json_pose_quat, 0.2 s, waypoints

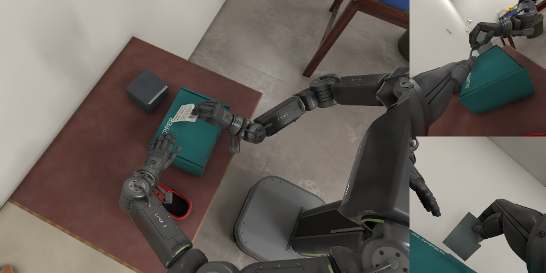R 571 -17 180, 94 18 -29, 28 5 96, 0, tips 13 37 103, 14 44 105, 4 44 104, -10 38 101, -23 42 92. L 579 146 123, -8 -32 -94, -24 93 -29, 25, tips 46 -87 63, 22 -121 81, 4 -129 85, -15 -122 82, -33 -103 72. Base. Camera 405 340 966, 12 -36 -93, -89 -45 6
{"right": {"position": [0.571, -0.017, 0.180], "rotation": [0.380, 0.513, 0.617, 0.459], "gripper": 0.000, "thumb": [0.013, 0.037, 0.103], "index": [0.014, 0.044, 0.105], "middle": [0.004, 0.044, 0.104], "ring": [-0.010, 0.038, 0.101], "little": [-0.023, 0.042, 0.092]}, "left": {"position": [0.579, 0.146, 0.123], "rotation": [0.060, 0.112, -0.979, 0.156], "gripper": 0.025, "thumb": [0.046, -0.087, 0.063], "index": [0.022, -0.121, 0.081], "middle": [0.004, -0.129, 0.085], "ring": [-0.015, -0.122, 0.082], "little": [-0.033, -0.103, 0.072]}, "base": [0.000, 0.000, 0.000]}

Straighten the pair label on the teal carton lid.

{"right": {"position": [0.548, -0.013, 0.147], "rotation": [0.383, 0.506, 0.616, 0.468], "thumb": [0.012, 0.049, 0.098], "index": [0.017, 0.029, 0.098], "middle": [0.004, 0.039, 0.102], "ring": [-0.010, 0.039, 0.101]}, "left": {"position": [0.580, 0.130, 0.107], "rotation": [0.059, 0.112, -0.980, 0.157], "little": [-0.033, -0.104, 0.071]}}
